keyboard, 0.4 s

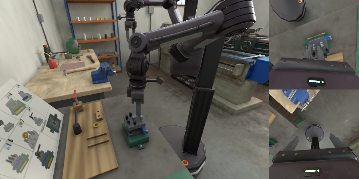R -30 123 1052, 0 100 0, 34 0 94, 110. L 6 358 472, 0 100 0, -7 0 -100, 17. Base. Camera 481, -2 47 88, 100 3 0

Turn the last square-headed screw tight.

L> e1 x17
